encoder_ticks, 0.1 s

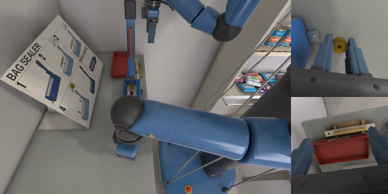R joints 37 -3 118 0 -115 -37, 339 -409 200, 1 0 -100, 0 100 0, 94. L joints -19 4 84 0 -88 3, 433 93 48, -1 0 -100, 27 96 0, 25. Torso joints 820. Base. Camera 423 260 518, -8 -65 -76, -100 7 5
2467,2016,3394,2049,738,1631,94,1829,2090,2998,2047,1050,2087,25,820,0,0,2048

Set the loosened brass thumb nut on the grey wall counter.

2467,2016,3394,2049,738,1630,94,1830,2091,2942,2045,1113,2052,0,820,0,0,2048
